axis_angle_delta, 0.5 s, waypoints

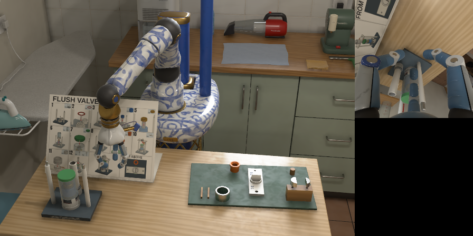R 556 -105 152, 2 -1 -100, 100 7 1, 39, tips 0 -28 146, 24 14 146, -24 14 147. Base. Camera 1836 309 1102, -85 -13 -51, -14 99 -1

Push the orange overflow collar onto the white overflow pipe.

position: -8.2 17.3 -3.5; rotation: 0.59 0.49 -0.65 0.8; gripper: 4.3; thumb: 0.0 -0.2 0.0; index: 0.2 0.2 0.0; middle: -0.2 0.2 0.0
base: 0.0 0.0 0.0
